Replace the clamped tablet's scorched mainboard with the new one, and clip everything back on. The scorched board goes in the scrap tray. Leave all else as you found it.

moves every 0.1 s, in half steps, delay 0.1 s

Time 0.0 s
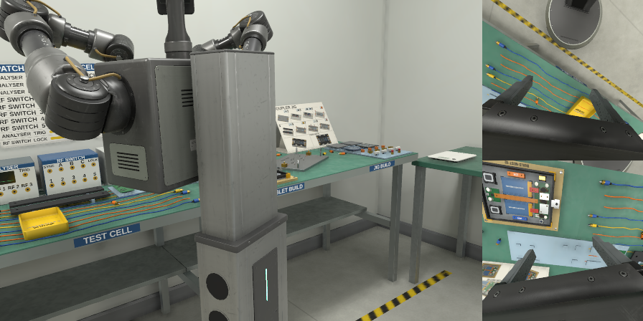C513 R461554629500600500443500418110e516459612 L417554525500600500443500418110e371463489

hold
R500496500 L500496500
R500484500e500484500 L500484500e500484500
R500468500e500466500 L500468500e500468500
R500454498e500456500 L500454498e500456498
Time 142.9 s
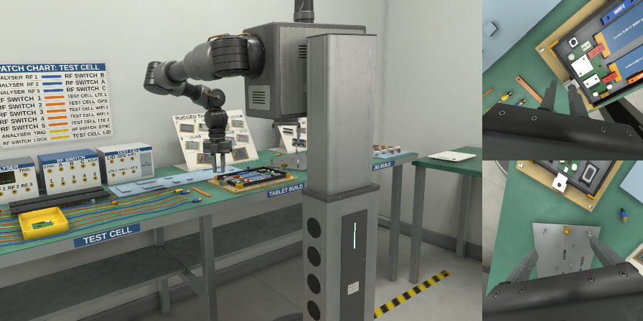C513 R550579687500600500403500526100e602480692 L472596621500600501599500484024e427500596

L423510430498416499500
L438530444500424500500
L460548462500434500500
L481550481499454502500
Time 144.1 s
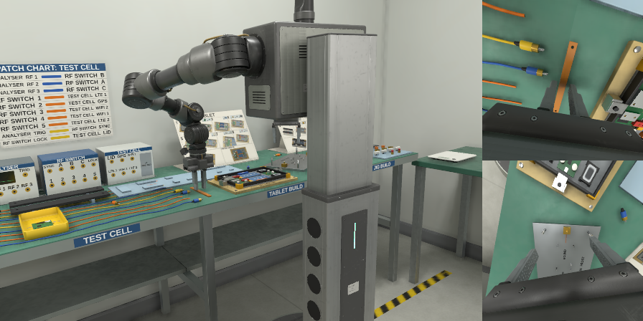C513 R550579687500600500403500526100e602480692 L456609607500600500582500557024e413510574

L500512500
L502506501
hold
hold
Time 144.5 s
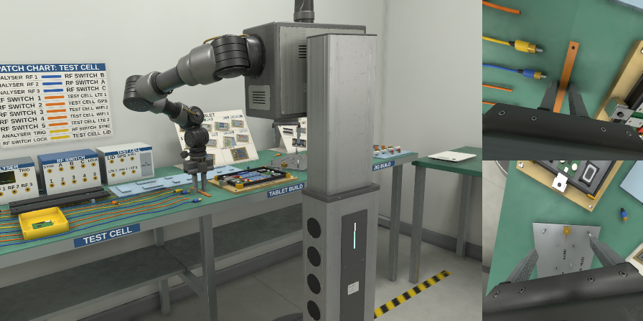C513 R550579687500600500403500526100e602480692 L456611607500600500582500557024e414512574

L500498500500500500477
hold
hold
hold
hold
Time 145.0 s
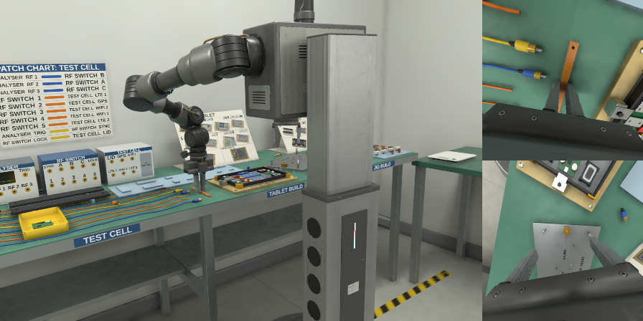C513 R550579687500600500403500526100e602480692 L456611607500600500582500557013e414512574

hold
L501484498
L501464498
L502444501500506500500e493456507
L507438504500514500500
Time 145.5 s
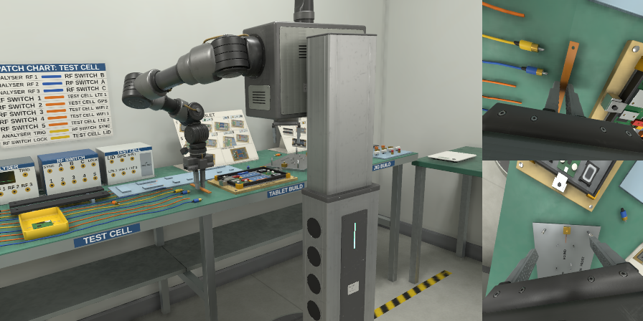C513 R550579687500600500403500526100e602480692 L456606607500600500582500557013e413510574

L528448519500532500500
L555468533497550501500
L577484550497562501500
L587496558500568500500
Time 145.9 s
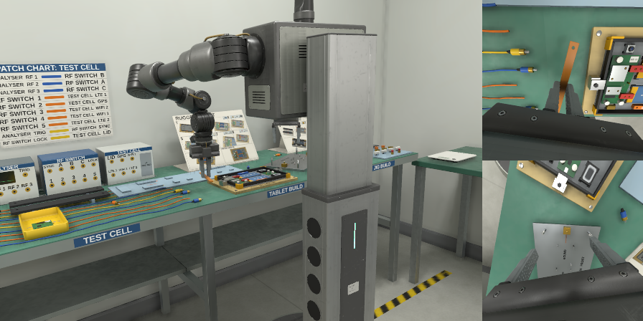C513 R550579687501600500403500526100e602480692 L464597612500600500595500532013e416502582

L591498558500572500500
L592500556500574500500e581496582
L591500558502574501500e584492577
L589500557501572498500e583490567
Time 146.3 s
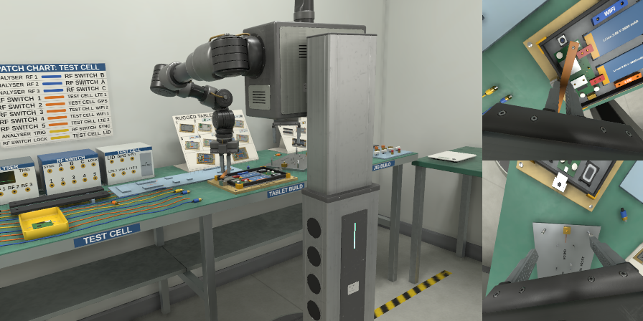C513 R550579687500600500403500526100e602480692 L483596624500600499598500479013e432502600

L593500559501572498500e591492562
L589500557500570500500e593496555
L579508551500566500500e586502543
L563518539501556498500e572508532
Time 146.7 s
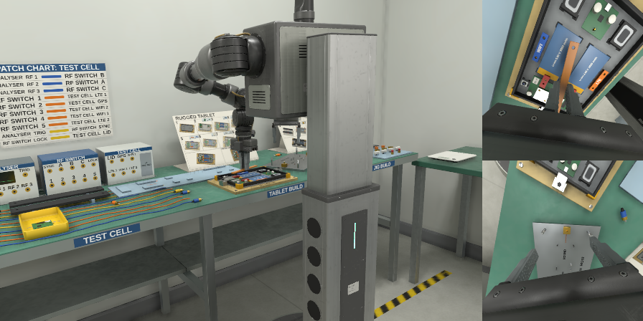C513 R550579687500600500403500526100e602480692 L502597637500600499574500432013e451500614

L538528523503534499500e542510516
L512530507502514501500e520518505
L500520500500504500500
hold
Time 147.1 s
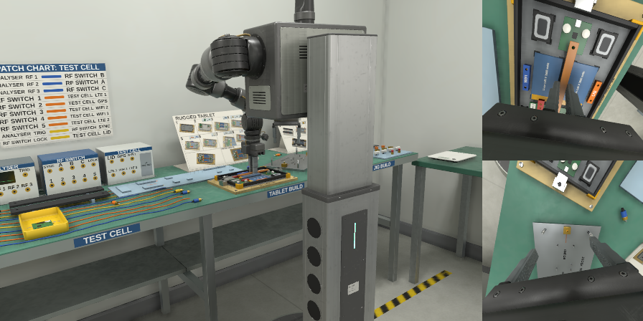C513 R550579687500600500403500526100e602480692 L509602641499600500557500418013e462503618

L500500500
hold
hold
L500502500
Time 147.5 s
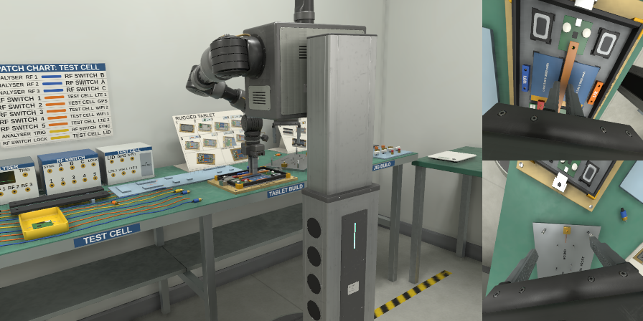C513 R550579687500600500403500526100e602480692 L509603641499600500557500418013e462504618

L497506501
L497508501
L500508500501500498500
L500510500
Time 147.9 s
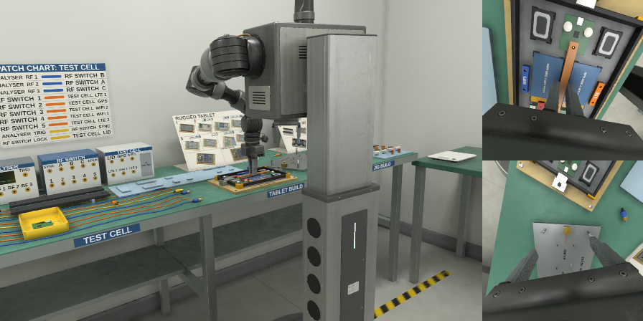C513 R550579687500600500403500526100e602480692 L509604641500600500557500418013e462504618

L500512500
L500514500
L500518500
L500520500
